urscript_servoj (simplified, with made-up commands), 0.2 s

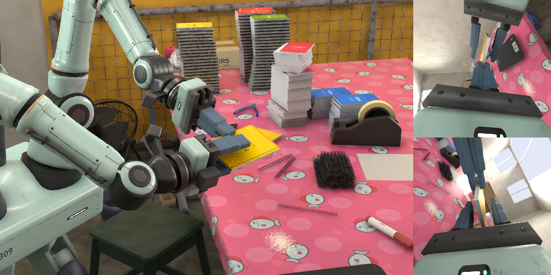R joints -10 35 1 89 88 57 -23, 483 85 269, 28 96 -3, 34 -7 94, 40. L joints 71 -13 81 129 -1 -22 82, 440 111 287, 92 -18 -34, -34 7 -94, 5. Torso joints 264. Camera 1024 -761 712, -54 75 -38, 82 58 -2
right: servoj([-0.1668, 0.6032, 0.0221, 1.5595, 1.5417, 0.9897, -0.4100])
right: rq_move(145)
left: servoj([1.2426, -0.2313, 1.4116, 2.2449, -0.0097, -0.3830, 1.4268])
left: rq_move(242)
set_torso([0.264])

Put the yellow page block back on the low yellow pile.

right: servoj([-0.1064, 0.5392, 0.0031, 1.6248, 1.5110, 1.0581, -0.4153])
left: servoj([1.1284, -0.1611, 1.2410, 2.2330, -0.0787, -0.3815, 1.4213])
left: rq_move(255)
